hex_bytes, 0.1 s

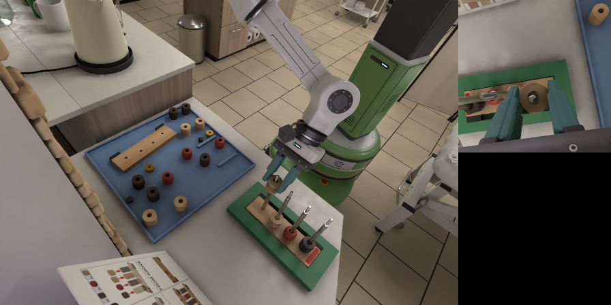R 162 484 322, -35 87 -35, -70 0 71, 33. Base. Camera 1366, 8 77 64, 99 -11 0

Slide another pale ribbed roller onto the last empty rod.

7727FE8F2800800800C0E800800800
